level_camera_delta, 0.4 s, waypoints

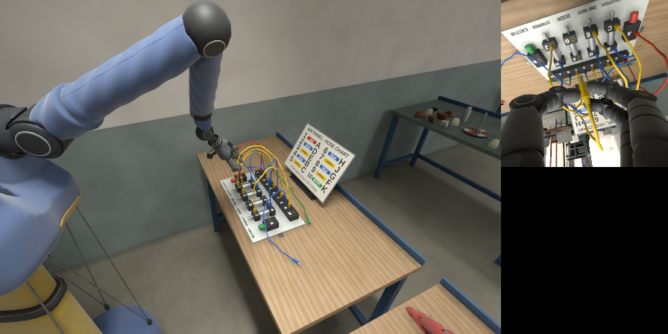R -71 688 1023, 51 82 26, -14 -22 97, 4, tips 0 -16 159, 15 12 160, -15 9 158. Base. Camera 1847, -1 57 82, 100 2 0

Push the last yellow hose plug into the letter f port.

R573633530501500499496t500504498i500494497m500499500 B500500500
